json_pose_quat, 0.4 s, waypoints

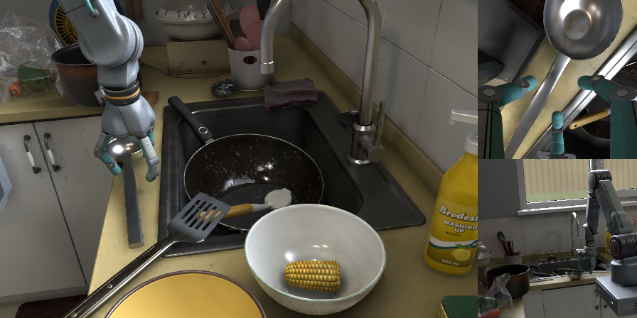R 148 -362 185, 12 1 -99, 10 -99 0, 64, tips 0 -40 146, 35 20 146, -35 20 146. Camera -571 -484 612, 85 -9 -52, -13 -99 -5
{"arm": {"position": [0.148, -0.362, 0.185], "rotation": [0.004, -0.997, -0.052, -0.062], "gripper": 0.064, "thumb": [0.000, -0.040, 0.146], "index": [0.035, 0.020, 0.146], "middle": [-0.035, 0.020, 0.146]}}

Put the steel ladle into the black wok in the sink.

{"arm": {"position": [0.132, -0.362, 0.185], "rotation": [0.005, -0.996, -0.063, -0.061]}}
